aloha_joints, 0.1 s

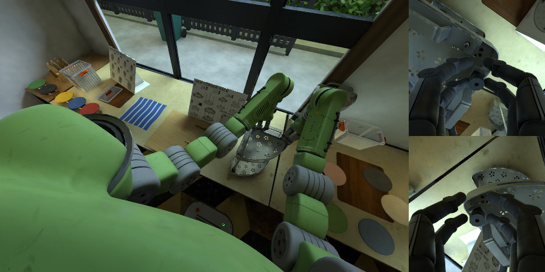R joints -1 19 56 38 120 147 -29, 604 -194 319, 0 0 -100, -86 50 0, 28, tips 19 -22 147, 18 22 147, -18 23 147, -18 -23 147. L joints -23 37 33 42 123 144 -4, 605 -27 320, 0 0 -100, 87 49 0, 12, tips 18 15 146, 18 -13 145, -18 -18 146, -18 18 146. Torso joints 833. Base. Camera 97 30 906, 47 24 -85, 45 -89 0
[-0.406, 0.638, 0.570, 0.727, 2.151, 2.507, -0.069, 0.09, 0.018, 0.015, 0.146, 0.018, -0.013, 0.145, -0.018, -0.018, 0.146, -0.018, 0.018, 0.146, -0.011, 0.324, 0.975, 0.661, 2.102, 2.564, -0.499, 0.23, 0.019, -0.022, 0.147, 0.018, 0.022, 0.147, -0.018, 0.023, 0.147, -0.018, -0.023, 0.147, 0.833, 0.000, 0.000, 0.000]

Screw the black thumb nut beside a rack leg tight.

[-0.396, 0.663, 0.604, 0.628, 2.210, 2.429, -0.502, 0.00, 0.018, 0.006, 0.142, 0.018, 0.000, 0.139, -0.018, 0.000, 0.139, -0.018, -0.001, 0.138, -0.007, 0.354, 1.009, 0.556, 2.173, 2.474, -0.914, 0.23, 0.019, -0.023, 0.147, 0.018, 0.023, 0.147, -0.018, 0.022, 0.147, -0.018, -0.022, 0.147, 0.833, 0.000, 0.000, 0.000]
